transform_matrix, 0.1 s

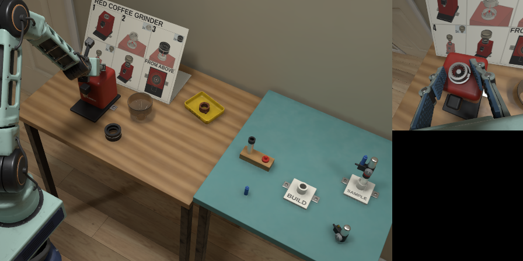R 629 210 964, 65 35 -67, 47 -88 1, 54. Base. Camera -372 -720 2177, 58 29 -76, 49 -87 4
matrix: 0.591 0.475 0.652 0.629 0.324 -0.880 0.347 0.210 0.738 0.006 -0.674 0.964; gripper: 0.054
base: 0.000 0.000 0.000

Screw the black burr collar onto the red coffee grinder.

matrix: 0.592 0.474 0.651 0.629 0.325 -0.880 0.346 0.211 0.738 0.006 -0.675 0.964
